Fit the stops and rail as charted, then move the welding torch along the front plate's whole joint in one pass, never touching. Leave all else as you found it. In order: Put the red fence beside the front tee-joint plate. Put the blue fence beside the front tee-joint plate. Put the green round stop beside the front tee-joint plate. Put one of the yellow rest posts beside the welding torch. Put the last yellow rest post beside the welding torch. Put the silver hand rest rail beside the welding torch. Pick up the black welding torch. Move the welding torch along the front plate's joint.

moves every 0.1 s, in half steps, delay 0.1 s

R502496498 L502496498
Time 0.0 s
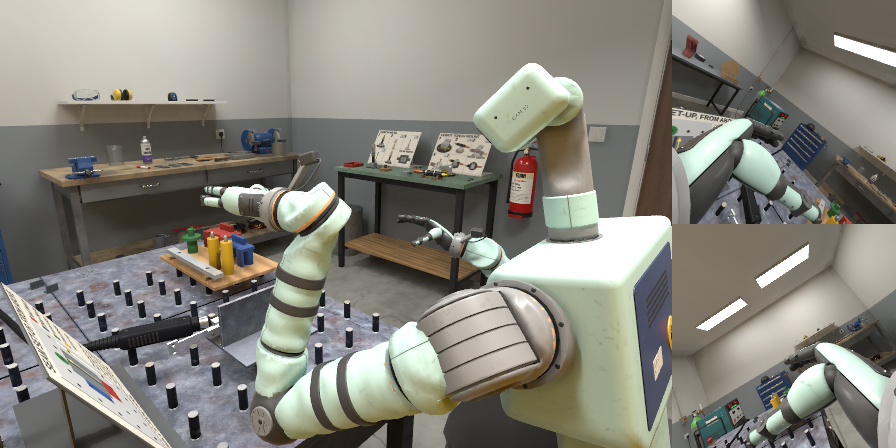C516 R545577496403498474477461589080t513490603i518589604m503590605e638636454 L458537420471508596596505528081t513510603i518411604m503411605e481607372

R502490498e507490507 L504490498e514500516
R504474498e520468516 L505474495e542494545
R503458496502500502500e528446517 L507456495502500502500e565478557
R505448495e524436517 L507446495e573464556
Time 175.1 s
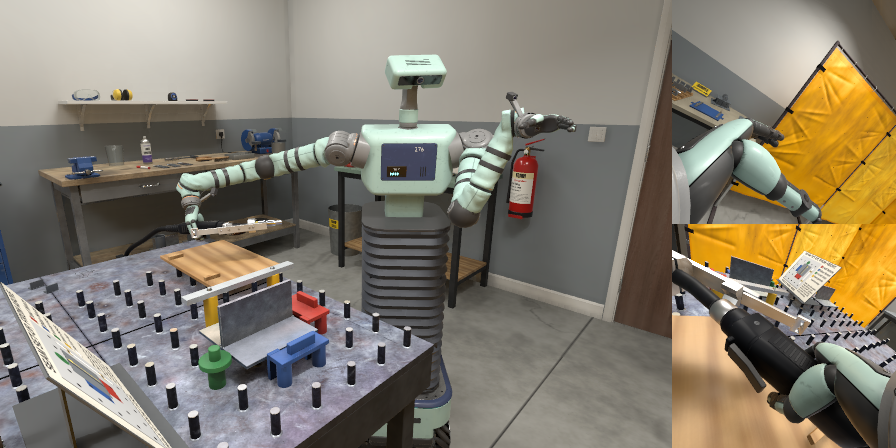C516 R385611583537593498488503401005t514527602i517550601m503538602e433558640 L620513489448508415415505553081t513510603i518411604m503411605e597580550

hold
hold
hold
Rt507525490m501494497
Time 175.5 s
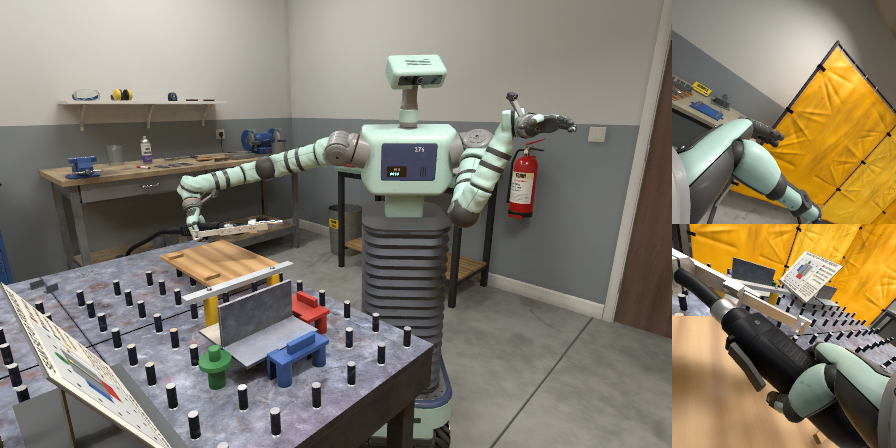C516 R386611583538593498488503401004t514527602i517550601m503538602e433558640 L620513489448508415415505553081t513510603i518411604m503411605e597580550

hold
hold
hold
hold
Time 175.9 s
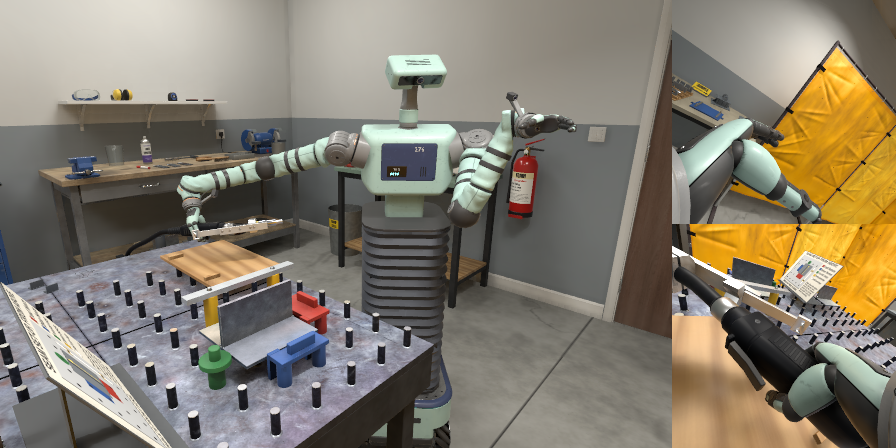C516 R386611583538593498488503401004t516527602i517550601m504538602e433558640 L620514489448508415415505553081t513510603i518411604m503411605e597580550

hold
R504488503500500498500
R505490507499500492500
R506492513498500484500
R506494517499500476500e494520448
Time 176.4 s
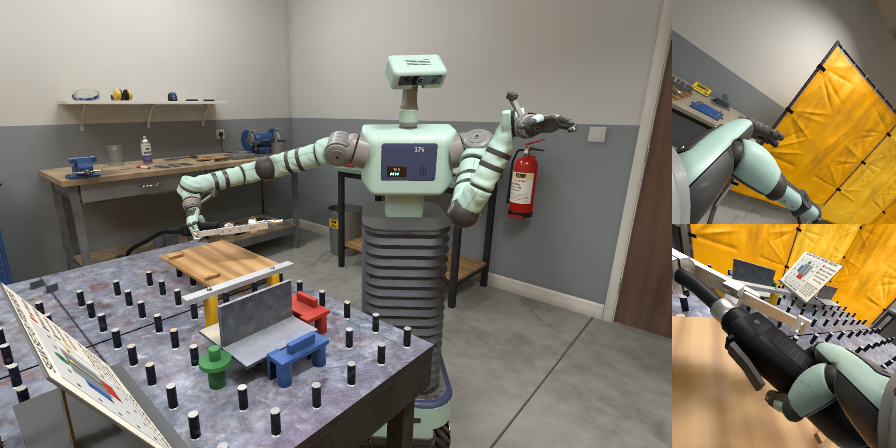C516 R386611583541591498488503401004t516527602i517550601m504538602e433559638 L620513489448508415415505553081t513510603i518411604m503411605e597580550

R506494519499498472500e491520429
R508496517499498474500e490506421
R510492513500500480500e490494431
R511490509501500488500e494492452
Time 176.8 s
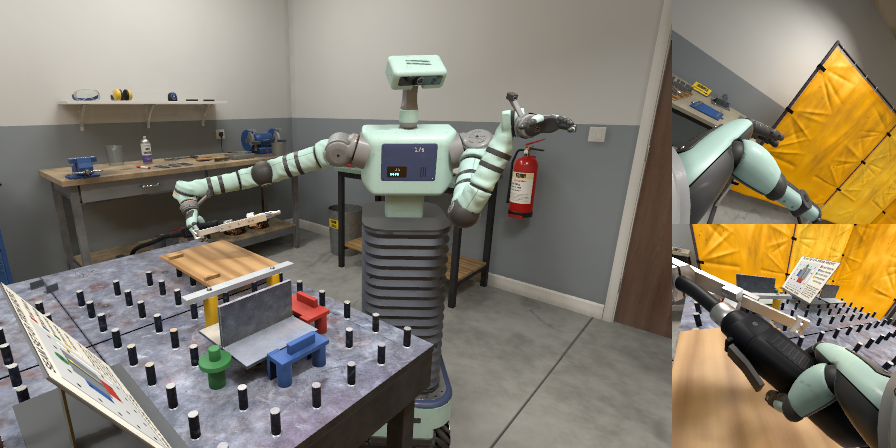C516 R386612587556583497490504401005t516527602i517550601m504538602e431561624 L619513489448508415415505553081t513510603i518411604m503411605e597580550

Rt507525489m500493497e497496476
hold
hold
hold
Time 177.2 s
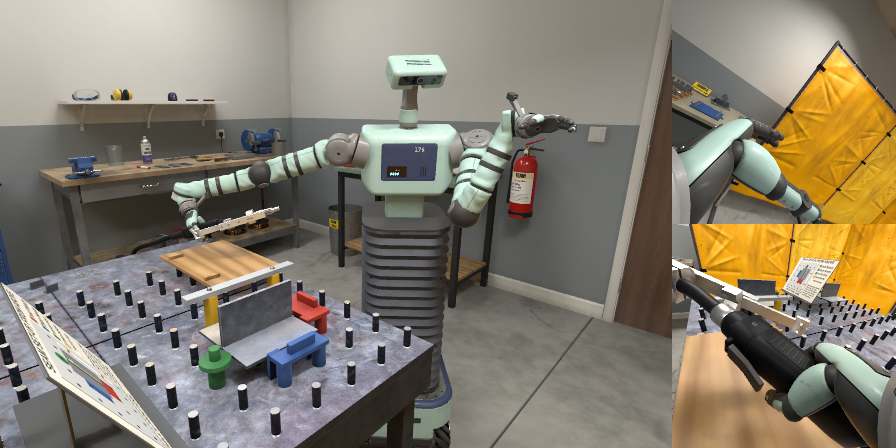C516 R387612588559581498490504401004t517527602i517550601m505539603e431561622 L620514489448508415415505553081t513510603i518411604m503411605e597580550

hold
hold
hold
hold
